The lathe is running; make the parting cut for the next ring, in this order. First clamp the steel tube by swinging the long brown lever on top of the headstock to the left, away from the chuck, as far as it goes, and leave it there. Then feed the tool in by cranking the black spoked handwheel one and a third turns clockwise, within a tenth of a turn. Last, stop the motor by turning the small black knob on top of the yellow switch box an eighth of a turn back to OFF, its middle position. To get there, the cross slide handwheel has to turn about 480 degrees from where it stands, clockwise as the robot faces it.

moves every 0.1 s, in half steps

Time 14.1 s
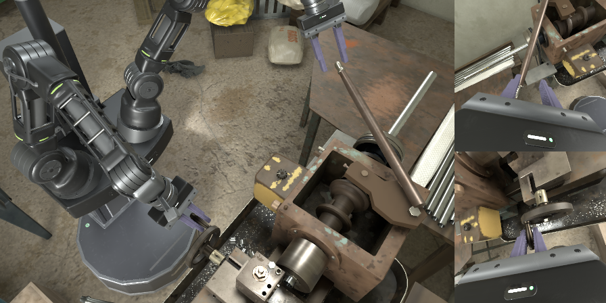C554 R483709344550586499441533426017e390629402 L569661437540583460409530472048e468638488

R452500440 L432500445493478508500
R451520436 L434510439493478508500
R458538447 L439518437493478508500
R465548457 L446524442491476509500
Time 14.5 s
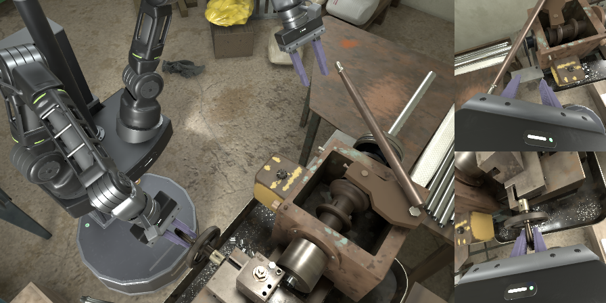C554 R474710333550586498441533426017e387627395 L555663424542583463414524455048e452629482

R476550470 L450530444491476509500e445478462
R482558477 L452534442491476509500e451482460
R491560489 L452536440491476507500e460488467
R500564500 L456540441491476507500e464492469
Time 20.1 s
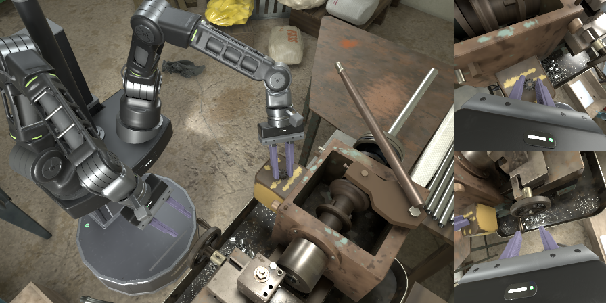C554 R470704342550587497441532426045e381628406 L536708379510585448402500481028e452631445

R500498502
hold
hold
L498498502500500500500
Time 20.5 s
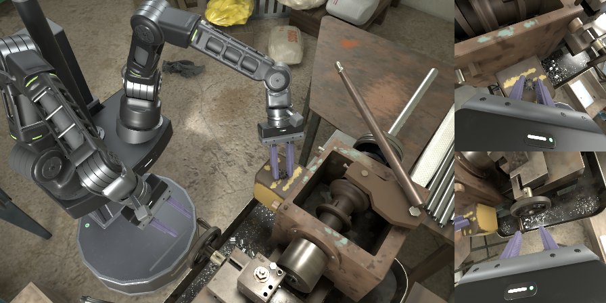C554 R470704342550587497441532426045e381628406 L536708379510585448402500481028e452631445

hold
hold
R498498502
hold
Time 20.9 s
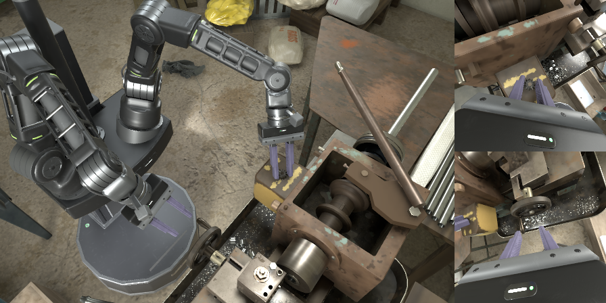C554 R470704342550587497441532426045e381628406 L536708379510585448402500481028e452631445

L498498502500500500522
hold
hold
hold
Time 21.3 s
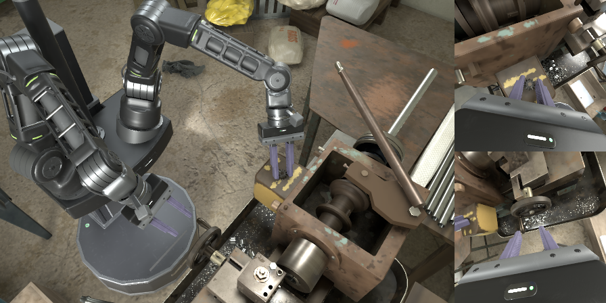C554 R470704342550587497441532426045e381628406 L536708379510585448402500481028e452631445

hold
hold
hold
hold
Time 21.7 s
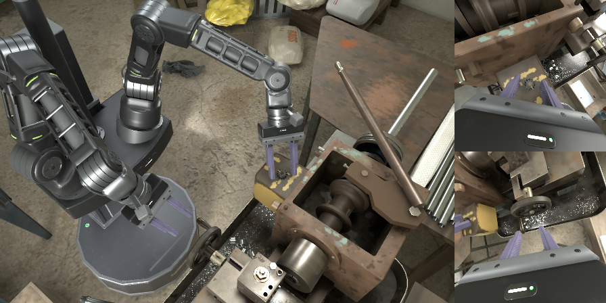C554 R470704342550587497441532426045e381628406 L536708379510585448402500481050e452631445

L498494504
L499486512500498500500
L496472522500496500500e484494501
L490458529498492500500e471488510
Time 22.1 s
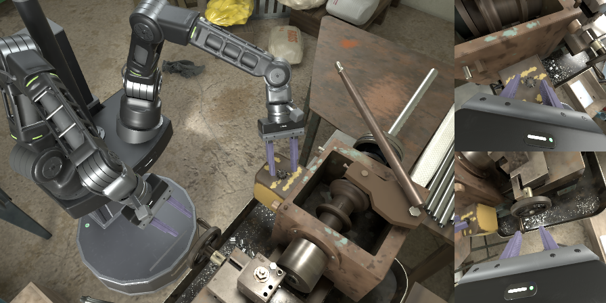C554 R470704342550587497441532426045e381628406 L536705382511585448402500479050e451630446

L483450535498484500500
L481450541496476500500
L481452541496472498500e444482546
L479458541496470498500
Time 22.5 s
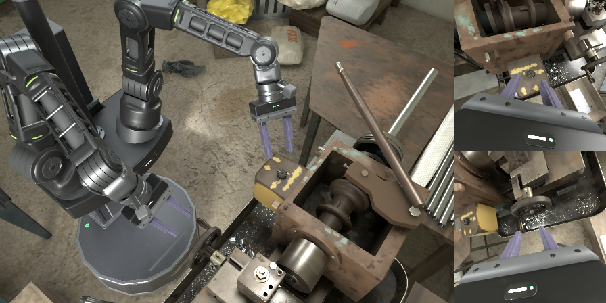C554 R470704342550587497441532426045e381628406 L533694390520583448407500464050e440626454

L479468535498474500500
L482476527498484500500
L489484517500492498500
L493492508500496500500
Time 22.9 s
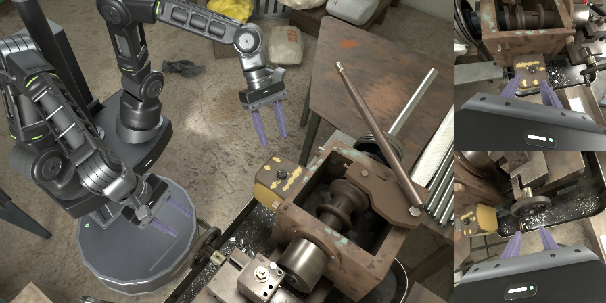C554 R470704342550587497441532426045e381628406 L530689396528582450413500451050e430625456

hold
hold
hold
hold
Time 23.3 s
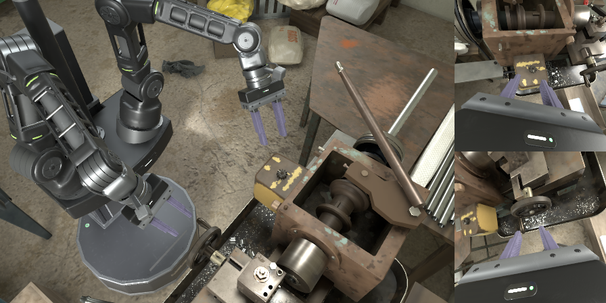C554 R470704342550587497441532426045e381628406 L530689396528582450413500451050e430625455

hold
hold
hold
hold
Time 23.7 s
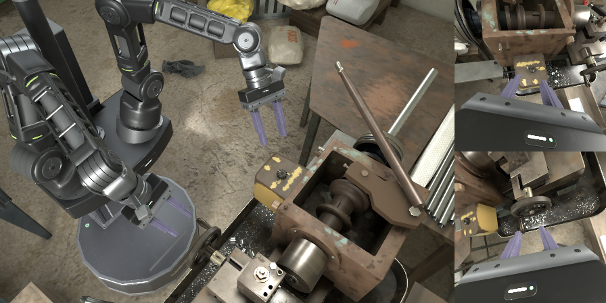C554 R470704342550587497441532426045e381628406 L530689396528582450413500451050e430625455

hold
hold
hold
hold
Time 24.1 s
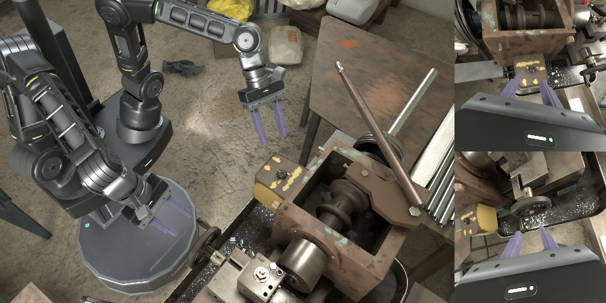C554 R470704342550587497441532426045e381628406 L530689396528582450413500451050e430625455

done
